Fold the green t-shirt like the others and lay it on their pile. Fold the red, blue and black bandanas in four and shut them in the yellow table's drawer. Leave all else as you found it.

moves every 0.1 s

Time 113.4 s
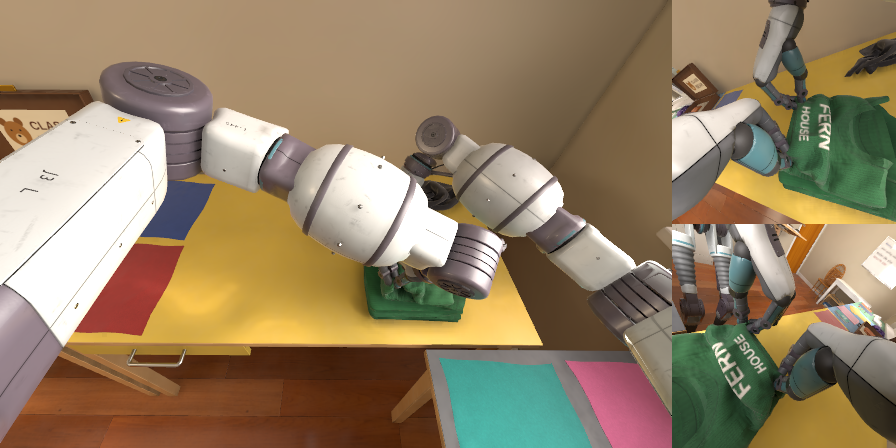C548 R536641365500600500414500449000t525549653i529571655m507562655e620603295 L536640332500600500555500417000t521451654i528431654m507435655e446550333 E500548

R518482502500503500500 L517483500500503500500
R518481502e513488498 L516482501e511488500
R517481502500502500500 L516482501499503500500
R516480502500502500500 L516481501
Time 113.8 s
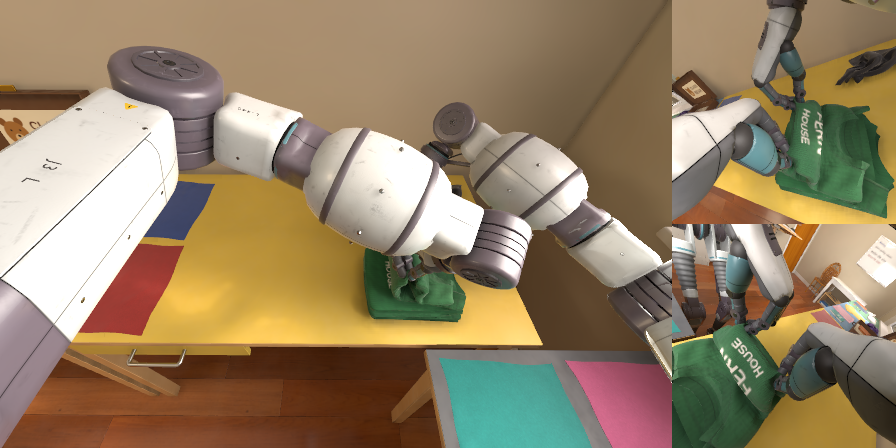C548 R542634365500600500412500452000t525549653i529571654m507562655e625599293 L543633332500600500553500415000t521451654i528431654m507435655e451545334 E500548

R515481502500502500500 L515481501500502500500
R515480503500502500500 L514481501500502500500
R515480503500502500500 L514481501500503500500
R515480502500502500500 L514481501499503499500e508487499
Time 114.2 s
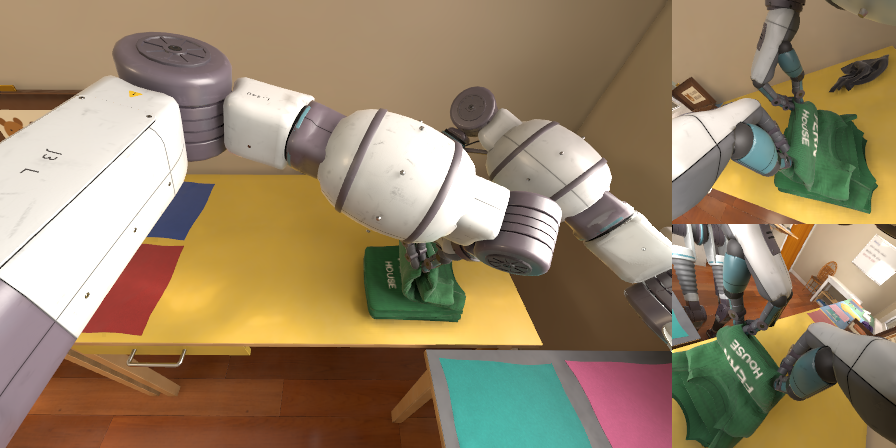C548 R548626366500600500411500455000t525549653i529571654m507562655e629596293 L548626333500600501551501414000t521451654i528431654m507435655e455542334 E500548

R515479502500502500500 L515480501
R516479502 L515481501500502500500
R516481502500502500500 L515482501500503500500
R517482502500502500500 L516482501
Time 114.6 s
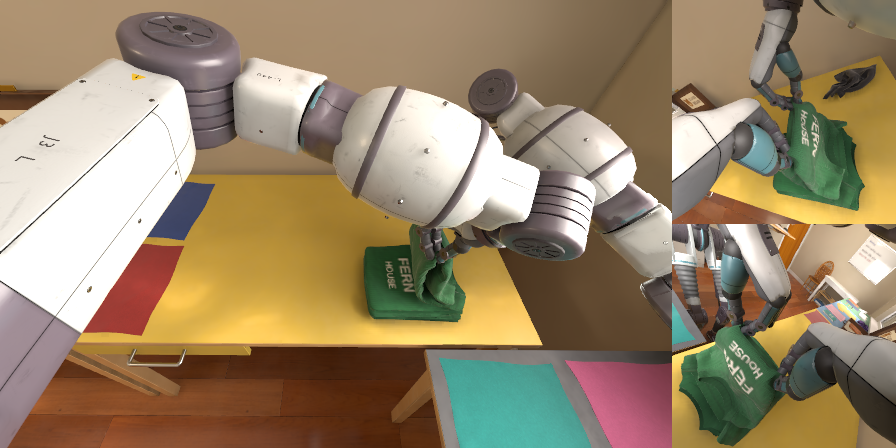C548 R554619367500600500410500457000t525549653i529571654m507562655e632592292 L555619334500600501548501412000t521451654i528431654m507435655e459537333 E500548

R518482502500502500500 L517482502499503500500e509502499
R518482503500502499500 L518483501e508511500
R519483503500503499500 L518485501500503500500e508509500
R519484502500503500500 L518485501500503499500
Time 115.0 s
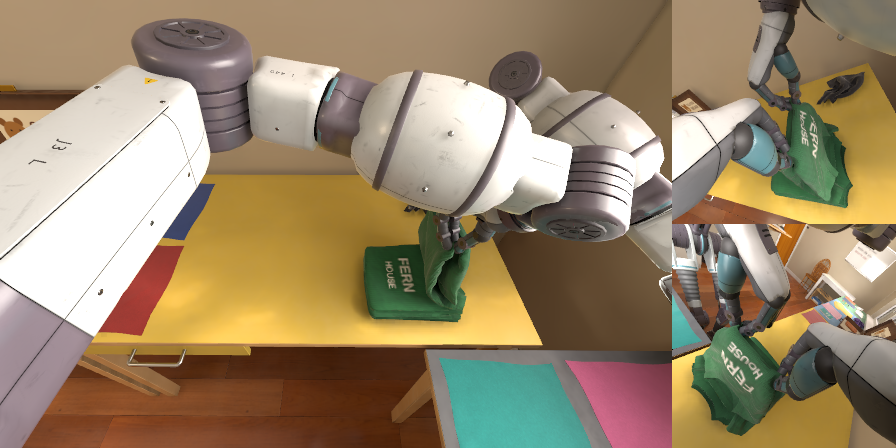C548 R561612368500600500409500459000t525549653i529571654m507562655e635589291 L562612335500600500546500411000t521451654i528431654m507435655e464539333 E500548

R518486501 L517487501500503499500
R511498499500501500500 L510498498
R503511498 L502512496500501500500
R496520497e502505495 L495520496500500500500
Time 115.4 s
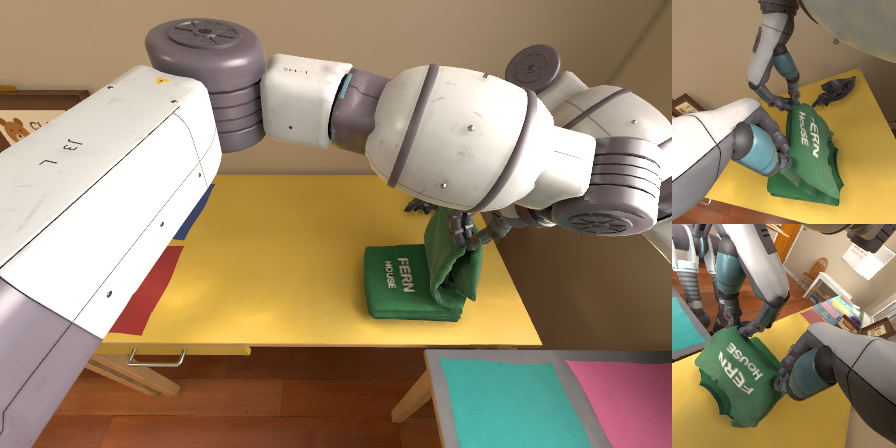C548 R566611367500600500408500461000t525549653i529571654m507562655e637588289 L566610335500600500544500410000t521451654i528431654m507435655e467539333 E500548

R492521497500499500500 L492522496500499500500e495523501
R490520497501498500500 L489521496e490532501
R487520497501498500500 L487521496499499500500
R485518497500498500500 L485519497500498500500
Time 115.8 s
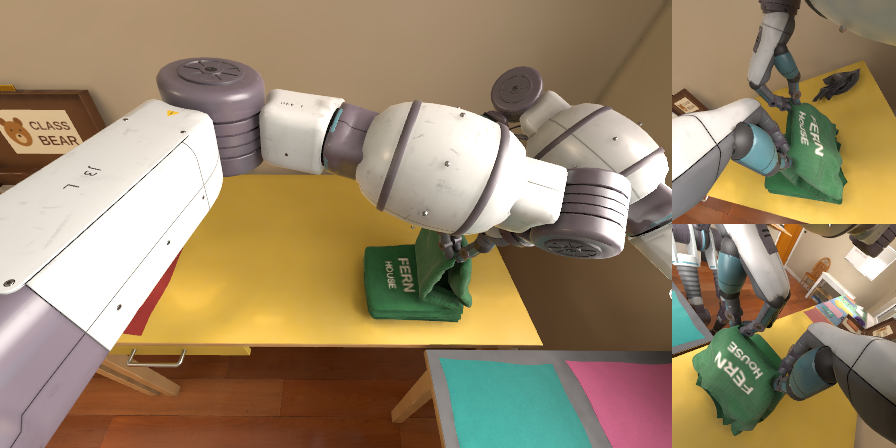C548 R562619366500600500409500459000t525549653i529571654m507562655e637591288 L562619333500600500545500411000t521451654i528431654m507435655e464549333 E500548

R484517497500498500500 L484517496e489501501
R487512499 L486514497500499500500e491492501
R491507499 L490508499e494488501
R495504500 L495504498e497493501
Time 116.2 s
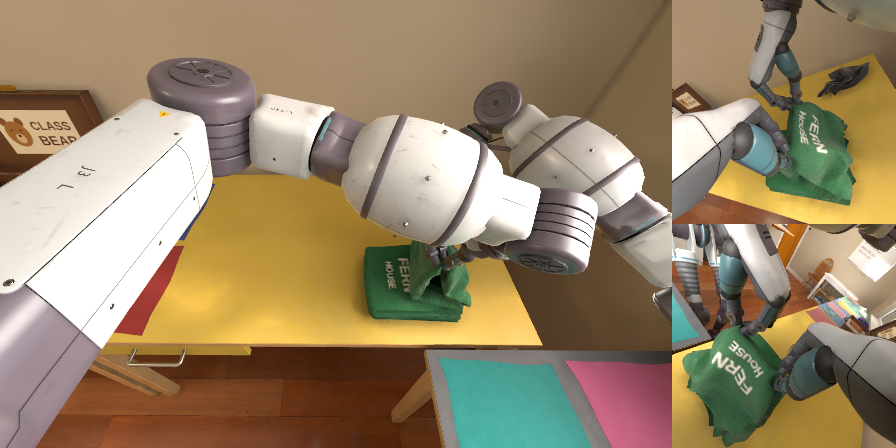C548 R557625365500600500409500458000t525549653i529571654m507562655e634594289 L557625333500600501547501412000t521451654i528431654m507435655e461548333 E500548

L498501498499500500500
hold
hold
hold
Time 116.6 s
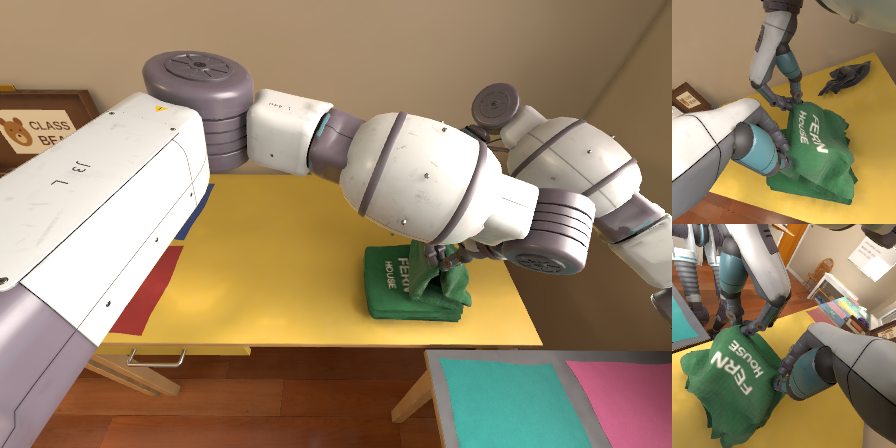C548 R556625365500600500409500458000t525549653i529571654m507562655e634594289 L557625332500600500548500412000t521451654i528431654m507435655e461546333 E500548

hold
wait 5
R495502500500499500500 L495503499e497491500
R490505500500498500500 L489506499500499500500e497483500
R486507500 L485508499e492486501
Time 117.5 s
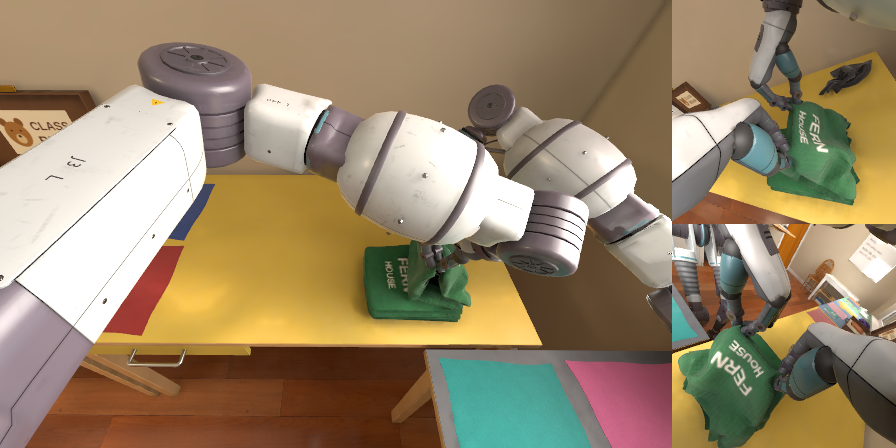C548 R554626365500600500410500456000t525549653i529571654m507562655e632595290 L555626332500600501548501412000t521451654i528431654m507435655e460543333 E500548

R485509500500498500500 L485509498499498500500e490498501
R485508500 L486509498e488504501
R486508500500498500500 L486508499499499500500
R487509499 L486510498499499500500
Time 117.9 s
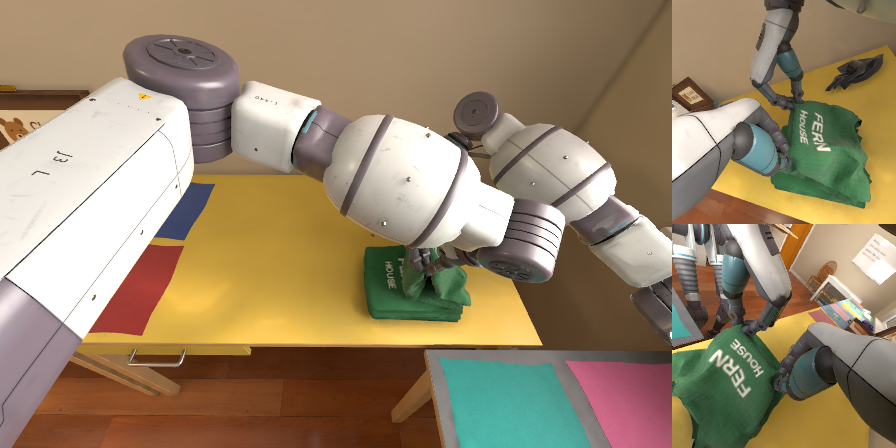C548 R549630365500600500411500454000t525549653i529571654m507562655e629597291 L549629332500600500550500413000t521451654i528431654m507435655e456543334 E500548

R487509500501498500500 L487510498500498500500
R487509500 L487510498500498500500
R488510500500498500500 L487510498
R488510500 L487511499499499500500
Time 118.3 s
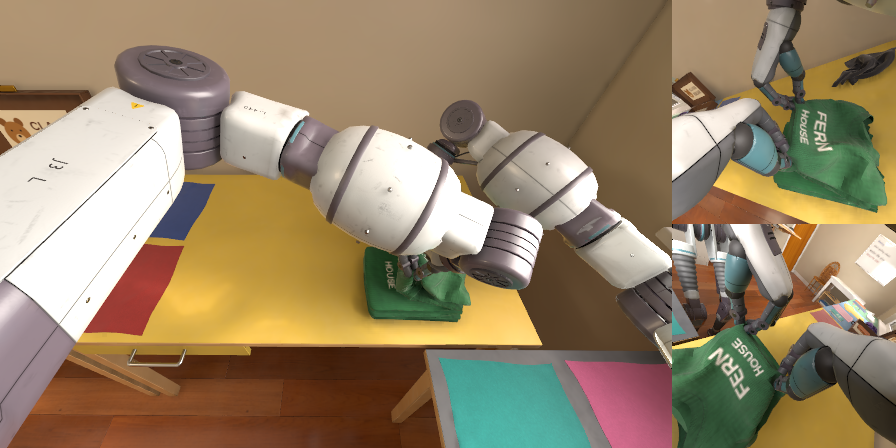C548 R544634365500600500412500452000t525549653i529571654m507562655e626599293 L544633332500600501552500415000t521451654i528431654m507435655e452546334 E500548

R488510500500498500500 L488511499499498500500
R488511500 L488512498e492505500
R489511500501498500500 L489512498500499500500
R489511500 L489512498500499500500
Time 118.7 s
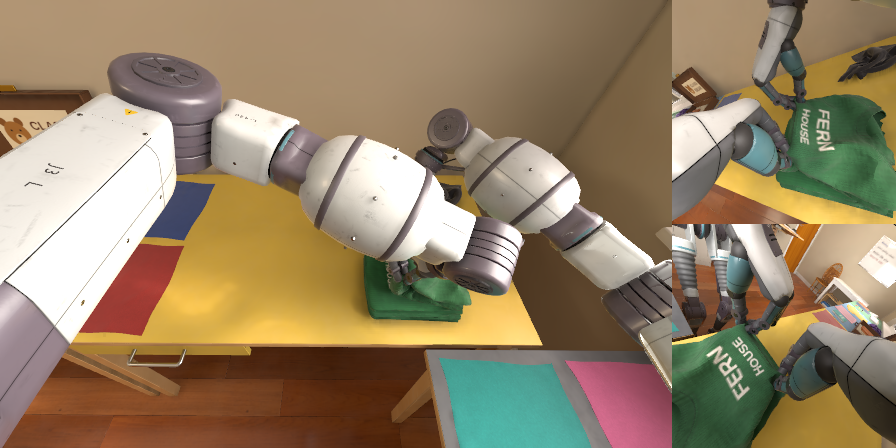C548 R539638364500600500413500450000t525549653i529571654m507562655e623601294 L539638331500600501554500416000t521451654i528431654m507435655e449548334 E500548

R489511500500498500500 L489512498499498500500
R489512500500498500500 L488512498
R489512501 L488512499500499500500
R490511501500499500500 L489513498500499500500
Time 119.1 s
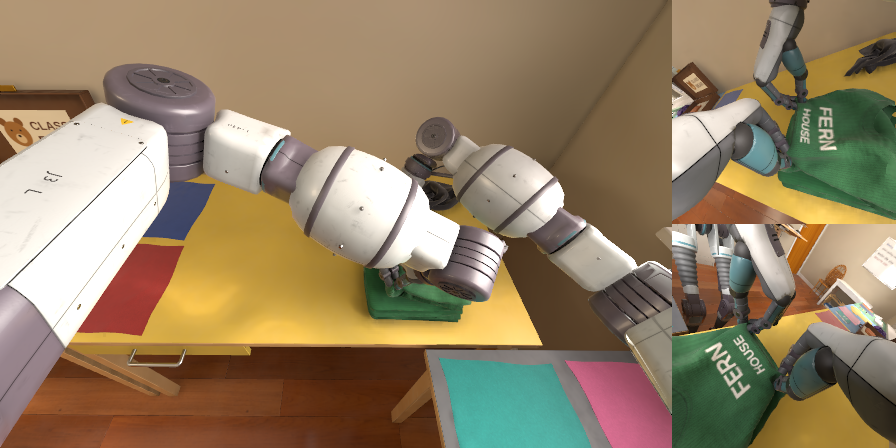C548 R535643364500600500414500448000t525549653i529571654m507562655e620604295 L535642331500600500556500417000t521451654i528431654m507435655e446551333 E500548

R490511500500498500500 L490513498e494507499
R490512500 L490513498499499500500e494506499
R490512500501498500500 L490512499e493505499
R492510500 L492510498
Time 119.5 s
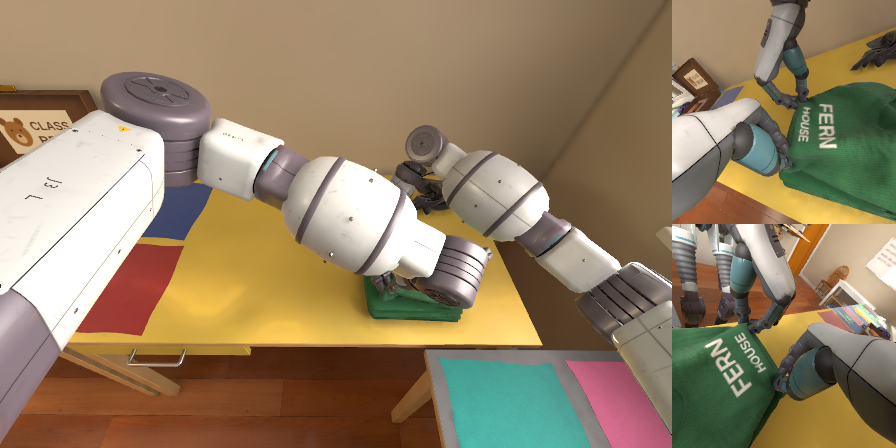C548 R531648364500600500416500446000t525549653i529571655m507562655e616606296 L531647331500600500557500418000t521451654i528431654m507435655e443553333 E500548

R495506500 L494507499
R498503500
hold
R500499501500499500500 L500501498
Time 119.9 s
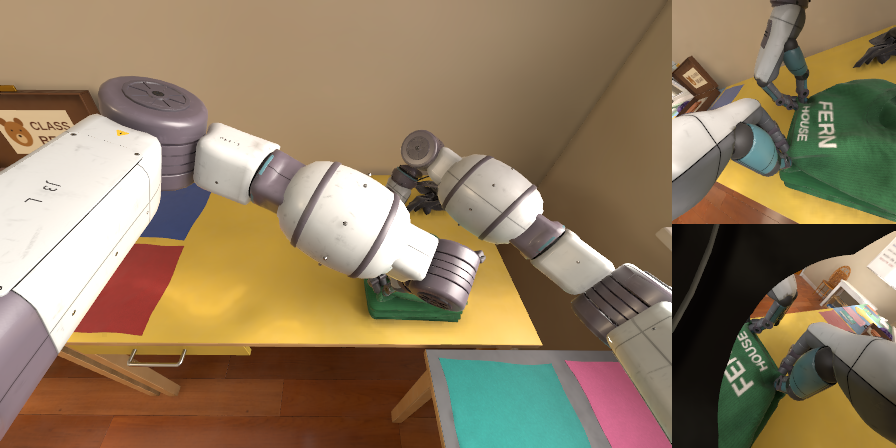C548 R529650364500600500416500446000t525549653i529571655m507562655e616607296 L530649331500600500557500418000t521451654i528431654m507435655e442554333 E500548

R500499501
hold
hold
hold
R501500501t500529487i500481492m500490494 L501500498t505470486i501516493m499510494
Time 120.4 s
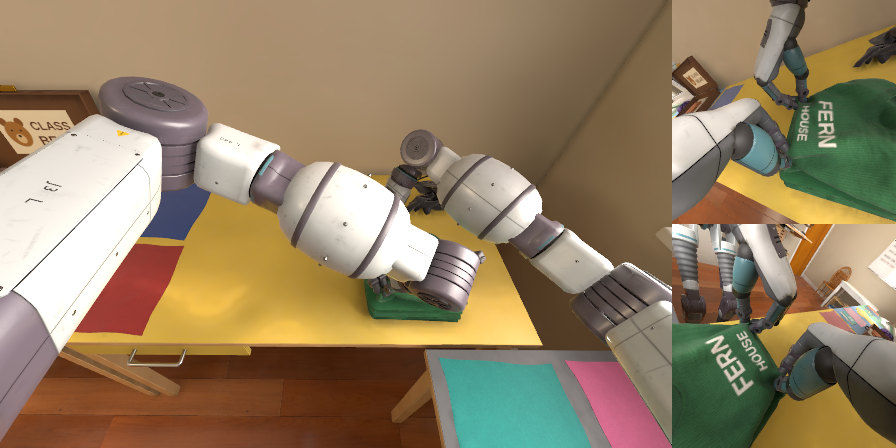C548 R529650364500600500416500445000t525549653i529571655m507562655e615607296 L529649331500600500557500418000t520451654i528431654m507435655e442554333 E500548

R502500502t498510494i501494496m499504497 L501501497t503489494i502503497m499498497
R503500503t496489499i501510499m499517499 L501502496t501511499i502489500m499482500
R503500503t496480500i501515500m500521500 L501502496t501520500i501484501m501485499
R503500502t497478501i500515501m500518500 L502501497500500500500t500523502i500484502m500482501
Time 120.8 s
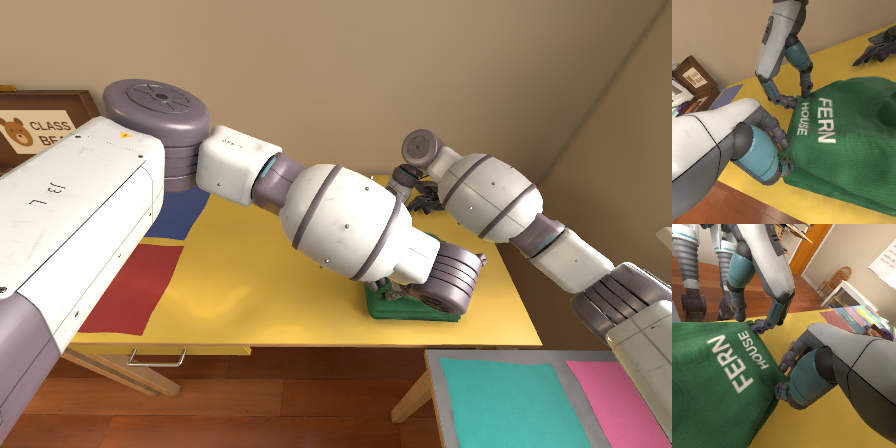C548 R530650365500600500417500445025t522536653i530583654m506581654e615606296 L530650330500600500557500418024t522464653i530418654m506420654e442555333 E500548

R503501501t499488501i500508501m500510500 L502501497t500512501i500492501m500491500
R503501501t500497500i500501500m500503500 Li500498500m500496500
R502501502i500499500 L501501498i500501500
R502501502t500501500 L501501498t500499500
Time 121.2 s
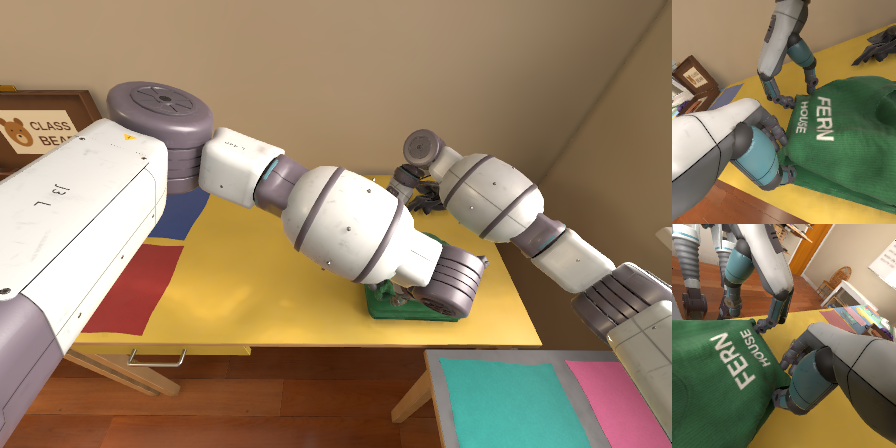C548 R531650365500600500416500445036t521529653i530586654m506586654e616606296 L531650329500600500557500418037t522471653i530413655m506414654e443556333 E500548

R502501502 L502501497
R502501501 L502501497
R502501501 L502501498
R503501501 L502501498
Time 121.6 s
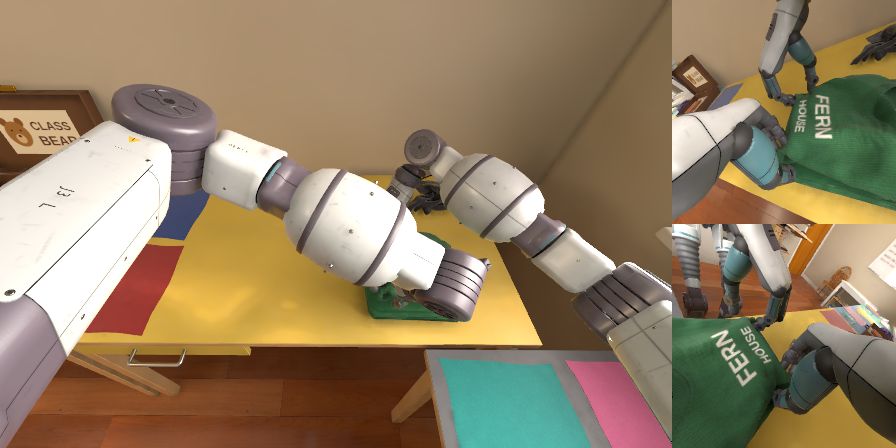C548 R532651366500600500416500445036t521530653i530586654m506586654e616606296 L531651328500600500557500418036t522470653i530413655m506414654e444556333 E500548

R503501502 L501501498
L501501498i500501500
hold
hold
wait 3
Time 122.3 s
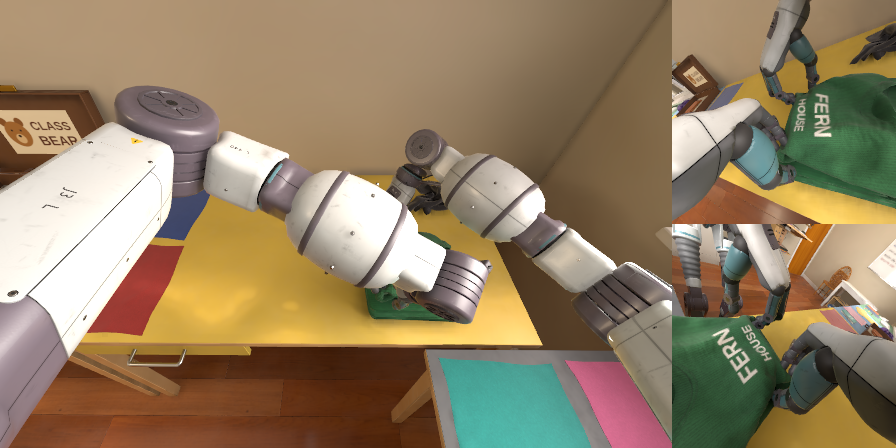C548 R533651366500600500417500445036t521530653i530586654m506586654e616606296 L532651327500600500557500418036t522470653i530414655m506414654e445557333 E500548

hold
R499480500500502500500 L498480501500501500500e495484502
R499462501500505500500 L495462501500503500500i500501499e489472502
R500461502501510501500 L491461501500507500500e482469501
